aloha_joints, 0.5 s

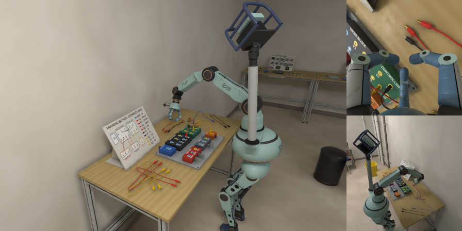R joints 4 49 73 34 63 58, 581 85 912, -9 50 -86, 14 -85 -50, 22, tips 0 -19 132, 17 9 132, -17 10 132. Torso joints 290. Base. Camera -303 1486 1661, 49 -78 -39, -85 -53 0
[0.064, 0.850, 1.278, 0.588, 1.104, 1.013, 0.15, 0.000, -0.019, 0.132, 0.017, 0.009, 0.132, -0.017, 0.010, 0.132, 0.290, 0.000, 0.000, 0.000]

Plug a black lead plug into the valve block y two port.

[0.085, 0.992, 1.197, 0.678, 1.105, 0.936, 0.16, 0.000, -0.019, 0.132, 0.017, 0.009, 0.132, -0.017, 0.010, 0.132, 0.290, 0.000, 0.000, 0.000]
